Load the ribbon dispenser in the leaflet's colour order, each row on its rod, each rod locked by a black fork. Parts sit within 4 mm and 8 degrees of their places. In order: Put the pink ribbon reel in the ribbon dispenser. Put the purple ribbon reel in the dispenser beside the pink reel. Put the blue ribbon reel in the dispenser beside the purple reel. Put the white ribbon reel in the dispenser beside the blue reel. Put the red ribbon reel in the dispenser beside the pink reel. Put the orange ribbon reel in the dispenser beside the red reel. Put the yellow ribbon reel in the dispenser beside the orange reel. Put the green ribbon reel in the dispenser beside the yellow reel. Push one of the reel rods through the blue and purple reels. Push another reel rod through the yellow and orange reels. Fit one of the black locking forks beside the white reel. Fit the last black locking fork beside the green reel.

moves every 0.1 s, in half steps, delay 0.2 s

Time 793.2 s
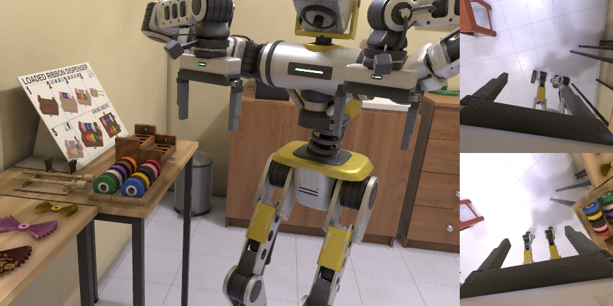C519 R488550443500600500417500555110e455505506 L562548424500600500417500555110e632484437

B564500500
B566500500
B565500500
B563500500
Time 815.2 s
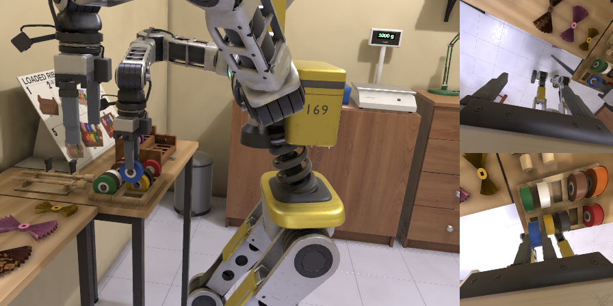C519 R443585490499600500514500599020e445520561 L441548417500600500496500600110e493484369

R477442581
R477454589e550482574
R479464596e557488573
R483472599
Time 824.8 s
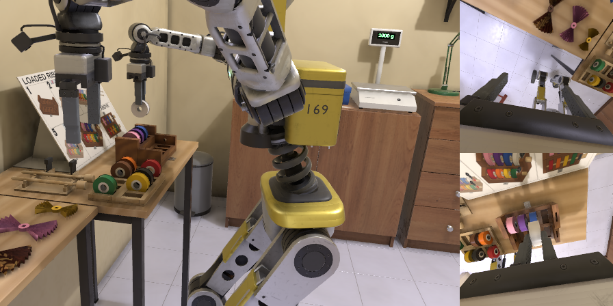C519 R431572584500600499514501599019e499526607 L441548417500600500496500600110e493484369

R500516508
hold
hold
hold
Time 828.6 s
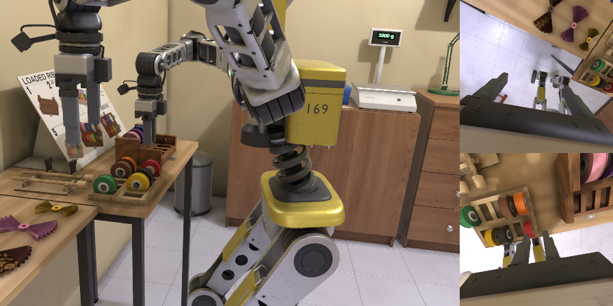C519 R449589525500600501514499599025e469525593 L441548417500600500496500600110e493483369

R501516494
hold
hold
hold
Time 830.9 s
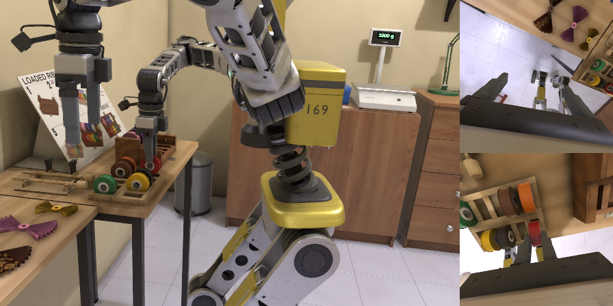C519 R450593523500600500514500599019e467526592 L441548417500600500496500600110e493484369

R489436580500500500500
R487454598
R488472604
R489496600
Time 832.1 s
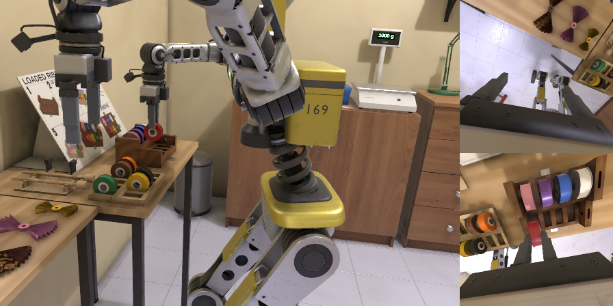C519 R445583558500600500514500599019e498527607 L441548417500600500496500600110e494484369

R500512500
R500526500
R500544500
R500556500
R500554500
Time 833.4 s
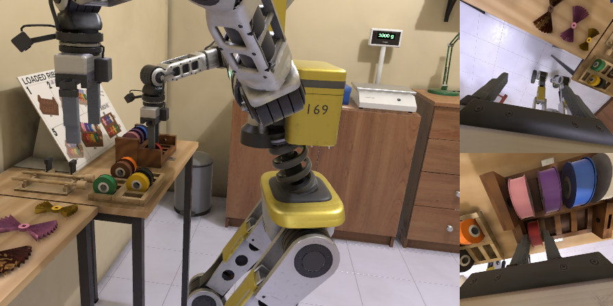C519 R445599559500600500514500599025e497529607 L441548418500600500496500600110e493484369

R499470496
R494448482e488484497 Le500500498
R486438464
R474448438
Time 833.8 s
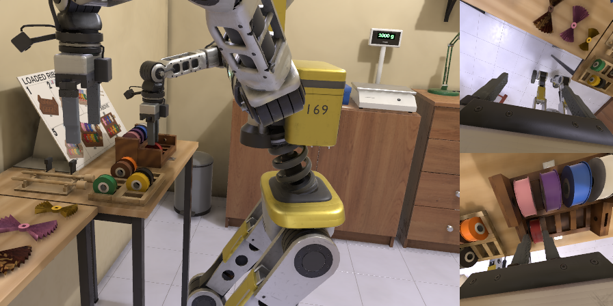C519 R445593557500600500514500599025e496528607 L441548417500600500496500600110e493484369

R467470416
R463490407
R463506407e406484447
R467524414e416492445
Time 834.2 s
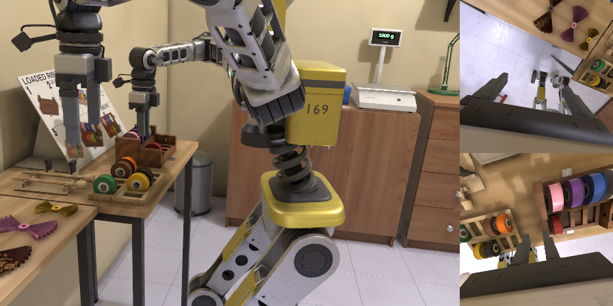C519 R438585541500600500514500599025e478524600 L441548417500600500496500600110e493484369

R472534428
R482534455
R492530480
R497516495
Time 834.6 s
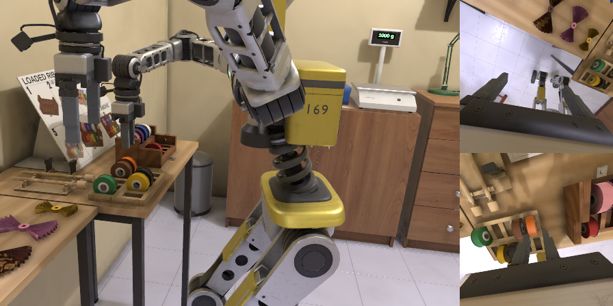C519 R432591525501600500514499599025e464524589 L441548417500600500496500600110e493484369

R500506500
hold
R500500500
hold
hold
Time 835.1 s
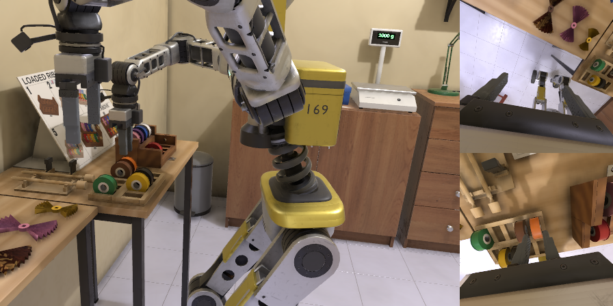C519 R432593525500600500514500599025e463525589 L441548417500600500496500600110e493484369

R500510500
R500520500500502500500
R500530500
R500534500
R500528500
R502516500
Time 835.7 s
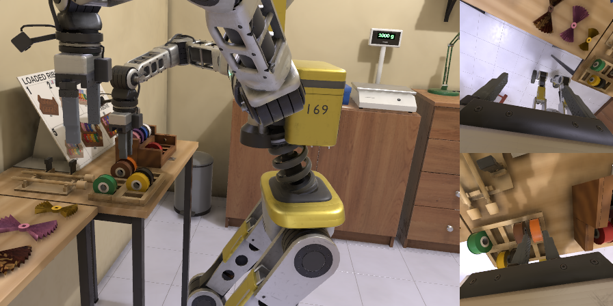C519 R432598525500600500514500599025e462528588 L441548417500600500496500600110e493484369

R500506500
hold
hold
R500500500500500500474
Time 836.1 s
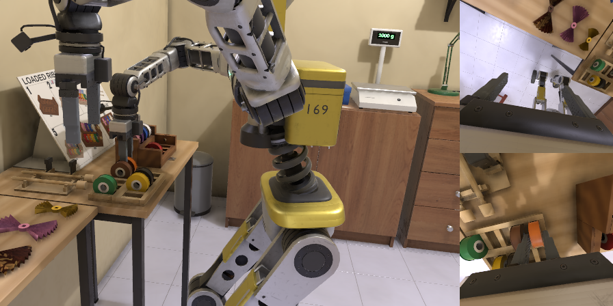C519 R432601525500600500515500599025e462529588 L441548417500600500496500600110e493484369

hold
hold
hold
R500498500
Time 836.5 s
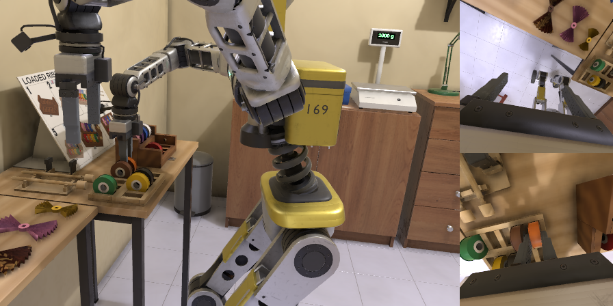C519 R432601525500600500514500599020e462529588 L441548417500600500496500600110e493484369

R500484500
R502466500
R504440509
R509422521
R519422548
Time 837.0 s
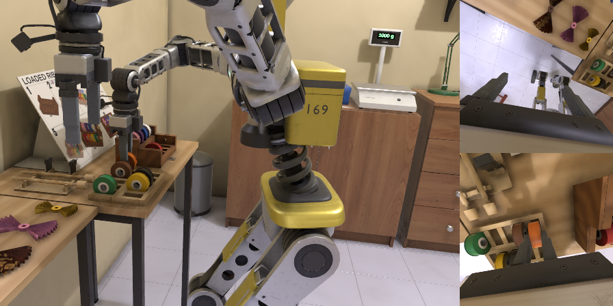C519 R432594525500600500514500599020e464526589 L441548417500600500496500600110e493484369

R528436570
R533450588
R533462594
R534478599
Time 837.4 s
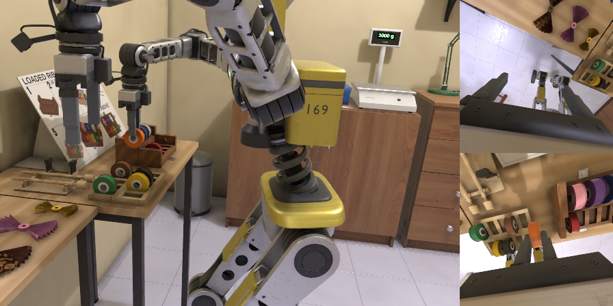C519 R438580539500600500515500599020e478523599 L441548417500600500496500600110e493484369

R532492600
R529514593
R524530580
R515536551
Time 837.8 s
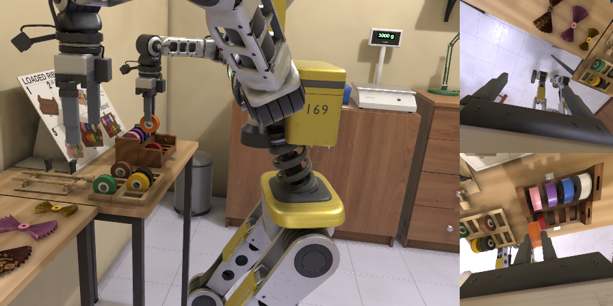C519 R444578560500600500514500599020e499526607 L441548417500600500496500600110e493484369

R507530524
R502518509
hold
hold
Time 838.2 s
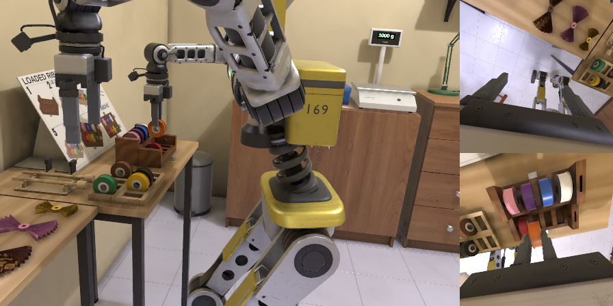C519 R447584567500600500514500599020e506528608 L441548417500600500496500600110e493484369

R500500500500498500500
hold
hold
R499512498
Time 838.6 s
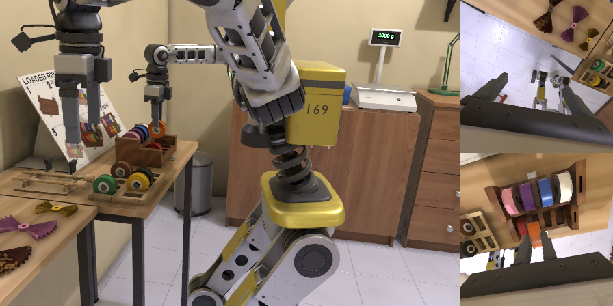C519 R447584567500600500514500599020e506528609 L441548417500600500496500600110e493484369

R499526498
R498544500
R500556502
R500554500
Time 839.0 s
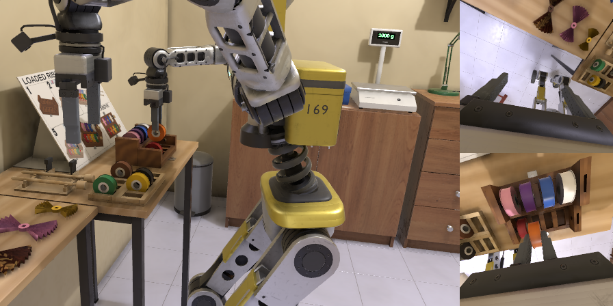C519 R446589567500600500514500599020e505528608 L441548417500600500496500600110e493484369

R500542500
R500528500
R500518500
R500508500
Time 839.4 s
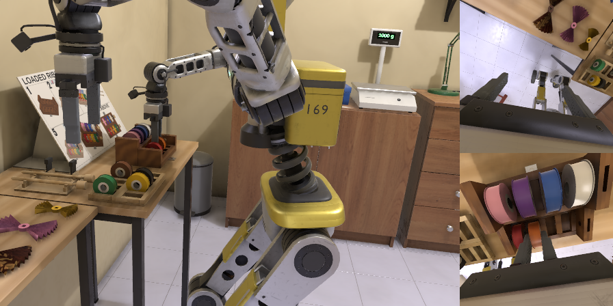C519 R446599567500600500514500599020e504529608 L441548417500600500496500600110e493484369

R500502500500500500510
R500502500500500500506
hold
hold
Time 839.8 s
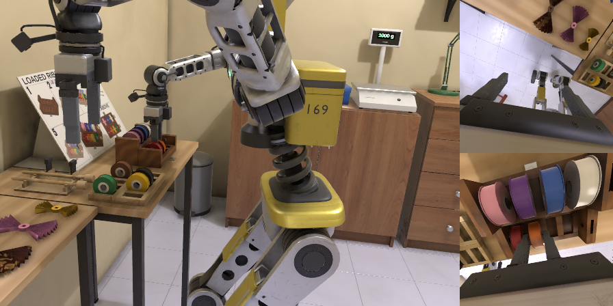C519 R446600567500600500514500599027e503529608 L441548417500600500496500600110e493484369

R500496500
R500486500
R499470498
R500452490
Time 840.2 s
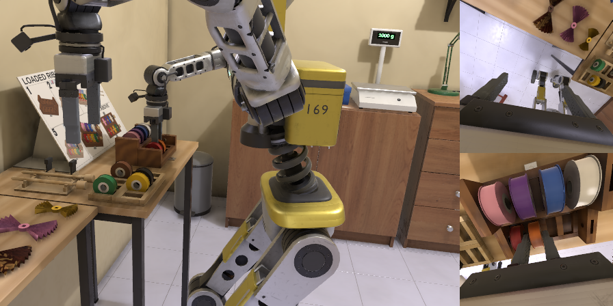C519 R446599567500600500514500599026e504529608 L441548417500600500496500600110e493484369

R500440473
R499444442
R500458412e433480486 Le500500498
R500472395
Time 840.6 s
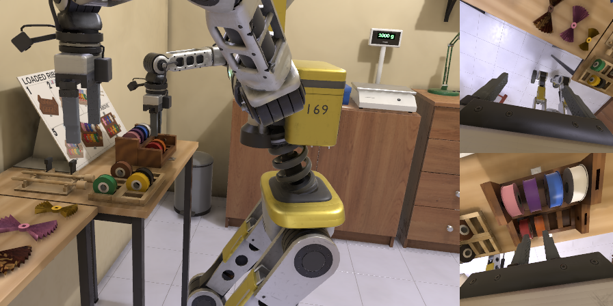C519 R446588561500600500514500599026e501528608 L441548417500600500496500600110e493484369

R499480393
R499490391
R500494389e398478445
R500500389
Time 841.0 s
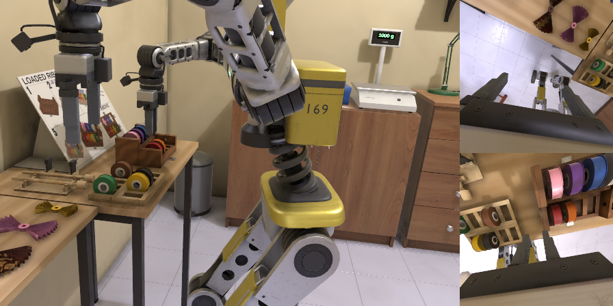C519 R446583538500600501514499599026e480523601 L441548417500600500496500600110e493484369

R499504391
R499510391
R501518393
R501530402e433506412
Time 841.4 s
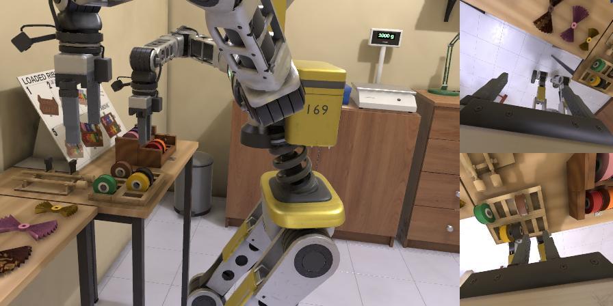C519 R446584514500600501514499599026e459521584 L441548417500600500496500600110e493484369

R500538416
R498538446
R500532475
R500518492
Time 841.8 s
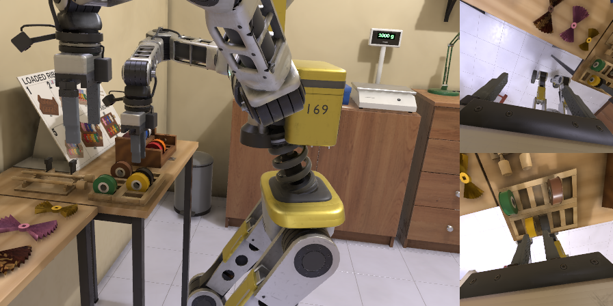C519 R446591497501600501514499599026e447523567 L441548417500600500496500600110e493484369

R499506498
hold
hold
hold
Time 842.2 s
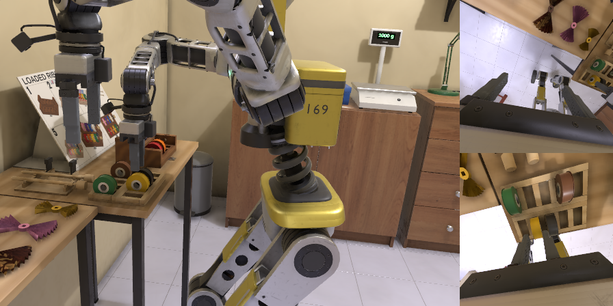C519 R446593495500600500514500599026e447525566 L441548417500600500496500600110e493484369

R500510502
R500520502
R500530502
R500534500
R500528500
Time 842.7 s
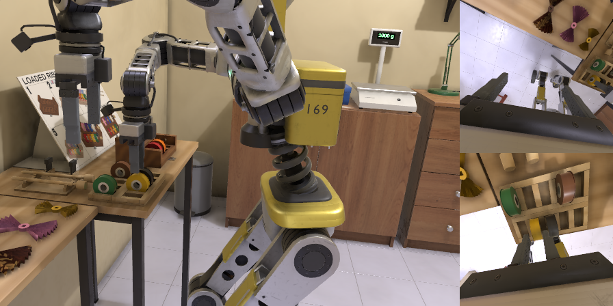C519 R446596496500600500514500599026e447527566 L441548417500600500496500600110e493484369

R500518500
R500508500
hold
hold
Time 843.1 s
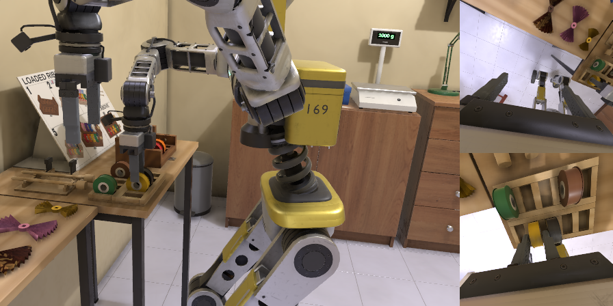C519 R446601496500600500514500599026e447529566 L441548417500600500496500600110e493484369

R500500500500498502474
hold
R500500500500500500500
hold
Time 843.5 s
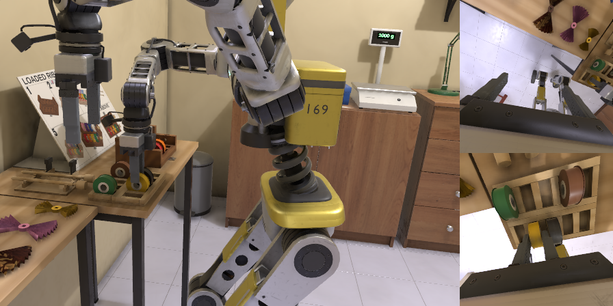C519 R446602496500600500513500599019e447529566 L441548417500600500496500600110e493484369

R500492500
R500478500
R500456500
R500432502
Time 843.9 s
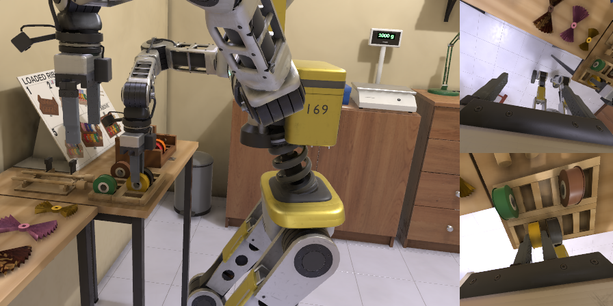C519 R446600496500600500513500599020e447528566 L441548417500600500496500600110e493484369

R501420515
R502424535
R502440560e539464559
R502456579
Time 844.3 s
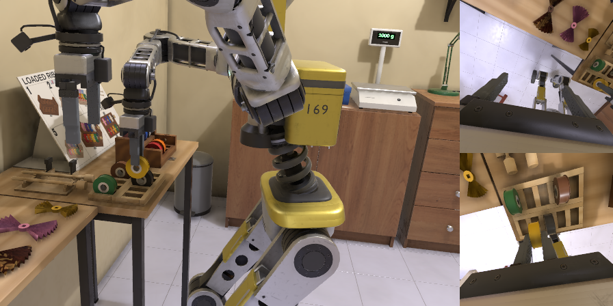C519 R446586498500600500513500599020e450520571 L441548417500600500496500600110e493484369

R503470591
R504480597
R503484601
R502488603
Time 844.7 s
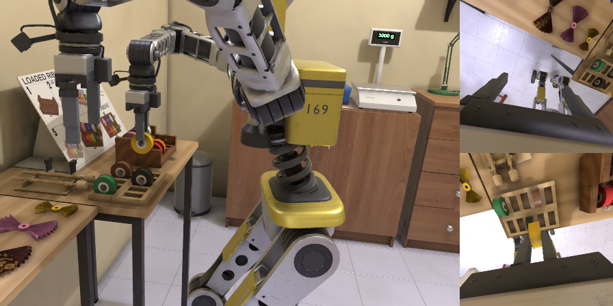C519 R446577515500600499513501599020e464518588 L441548417500600500496500600110e493484369

R503492601
R503496601
R502500603
R502504603
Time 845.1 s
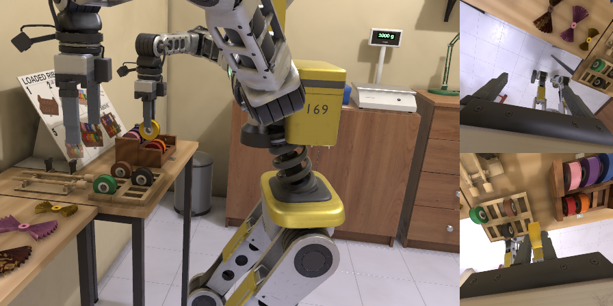C519 R447575537500600499513501599020e484522602 L441548417500600500496500600110e493484369

R500508603
R501512601
R502520595
R502530585
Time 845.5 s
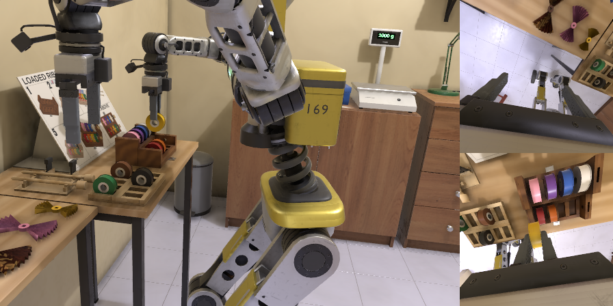C519 R447576559500600499513501599020e503527608 L441548417500600500496500600110e493484369

R502534562
R502530535
R501520515
R499510504
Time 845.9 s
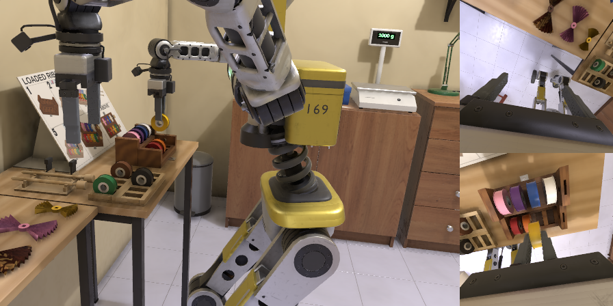C519 R448582575500600500513500599020e512529609 L441548417500600500496500600110e493484369

hold
hold
hold
hold
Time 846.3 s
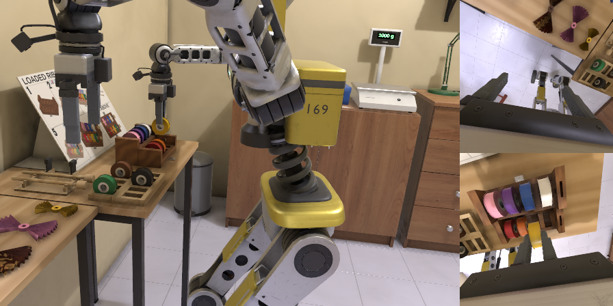C519 R448584576500600500513500599020e512529609 L441548417500600500496500600110e493484369

R498512500
R498526500
R498544500
R499556498500502500500
R499554498
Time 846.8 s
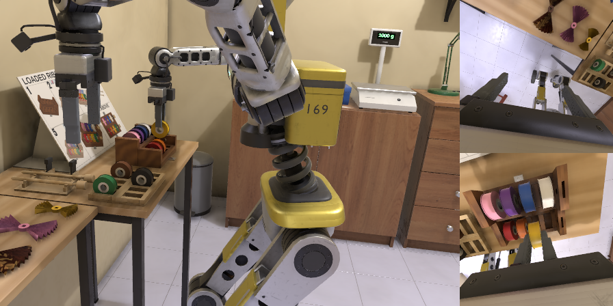C519 R448589576500600500513500599020e512529609 L441548417500600500496500600110e493484369

R500542500
R500528500
R500518500
R500510500
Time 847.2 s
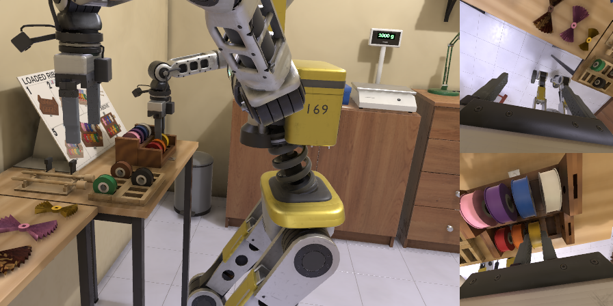C519 R447599576500600500514500599020e510529609 L441548417500600500496500600110e493484369

R500504500500500500510
R500502500500500500506
hold
hold
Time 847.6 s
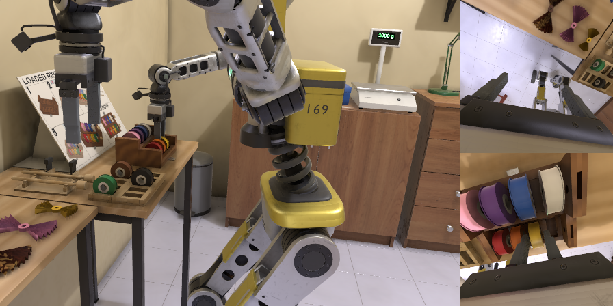C519 R447600576500600500514500599028e510529609 L441548417500600500496500600110e493484369

R500496500
R500484500
R500470500
R499456494
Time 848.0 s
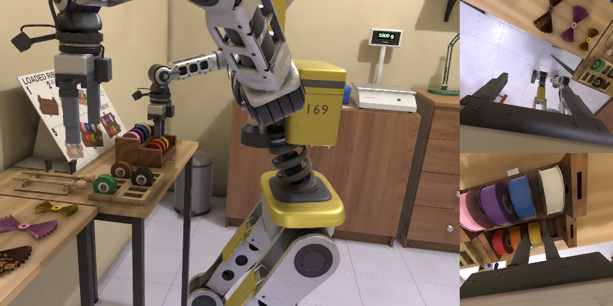C519 R447599576500600500514500599026e510529609 L441548417500600500496500600110e493484369

R495448485
R491448461
R485456435
R480466413e427486489 Le500500500
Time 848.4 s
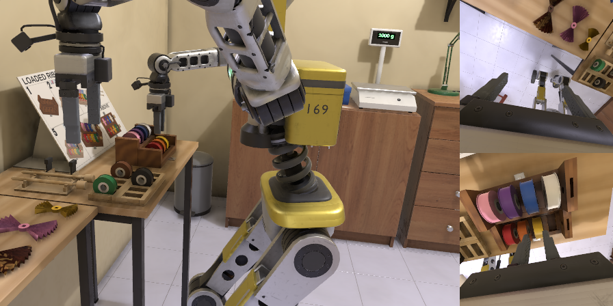C519 R447589572500600500514500599026e508528609 L441548417500600500496500600110e493484369

R476476402
R475484399
R477494396
R476496395
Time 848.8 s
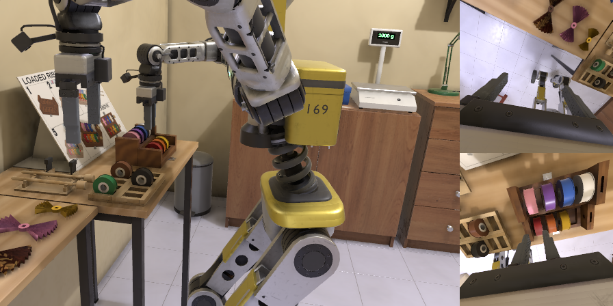C519 R442583552500600501514499599026e490525605 L441548417500600500496500600110e493484369

R474498393e400480443
R474502393e405478434
R476504395e412490430
R476506395e419496425
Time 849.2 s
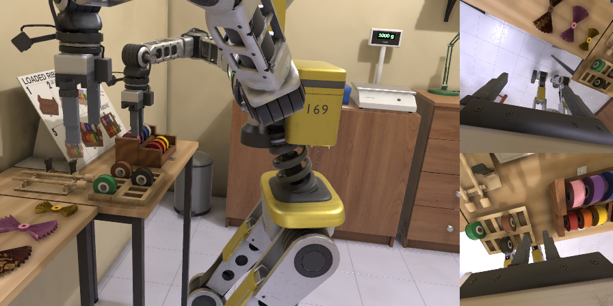C519 R436583529500600501514499599026e469521593 L441548417500600500496500600110e493484369

R475510397e425498416
R475514397e433500410
R475518397
R479526407
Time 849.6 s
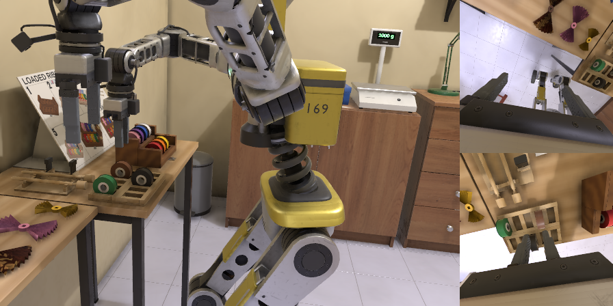C519 R431585507500600501514499599026e452520575 L441548417500600500496500600110e493484369

R482534422
R487534450
R493528476
R497516493
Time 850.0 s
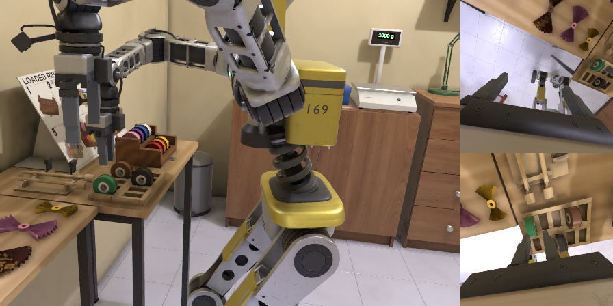C519 R427591490500600501514499599026e444524559 L441548417500600500496500600110e493484369

hold
R500502502
hold
R500500500
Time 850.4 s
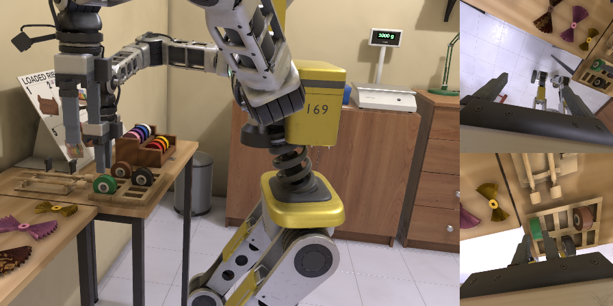C519 R427593489500600500514500599026e444525558 L441548417500600500496500600110e493484369

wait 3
R500508500
R502516500
R502526500
R500528500
